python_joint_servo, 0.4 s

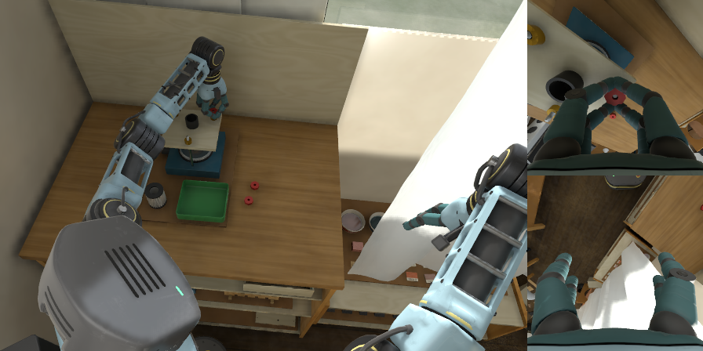R joints 131 -2 -136 30 -32 107 113, 560 -108 475, 0 0 -100, 0 100 0, 112, tips 19 -66 131, 19 66 131, -19 66 131, -19 -66 131. L joints 50 60 -14 54 50 -108 156, 460 615 204, 0 0 -100, 100 2 0, 0, tips 20 3 130, 19 -4 130, -19 -5 130, -19 4 130. Torso joints 783. Base. Camera 137 -150 1052, 33 46 -82, 86 -51 5
right.servo_j([2.287, -0.031, -2.370, 0.521, -0.564, 1.867, 1.974])
right.gripper.move(0.112)
right.move_thumb(0.019, -0.066, 0.131)
right.move_index(0.019, 0.066, 0.131)
right.move_middle(-0.019, 0.066, 0.131)
right.move_ring(-0.019, -0.066, 0.131)
left.servo_j([0.879, 1.045, -0.252, 0.950, 0.872, -1.883, 2.729])
left.gripper.move(0.000)
left.move_thumb(0.020, 0.003, 0.130)
left.move_index(0.019, -0.004, 0.130)
left.move_middle(-0.019, -0.005, 0.130)
left.move_ring(-0.019, 0.004, 0.130)
torso.move(0.783)
base.move(0.000, 0.000, 0.000)

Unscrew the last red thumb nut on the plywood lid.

right.servo_j([2.289, -0.030, -2.370, 0.525, -0.564, 1.865, 1.975])
left.servo_j([0.882, 1.040, -0.243, 0.948, 0.859, -1.889, 2.801])
left.move_thumb(0.019, -0.009, 0.123)
left.move_index(0.019, 0.014, 0.119)
left.move_middle(-0.019, 0.012, 0.120)
left.move_ring(-0.019, -0.014, 0.120)
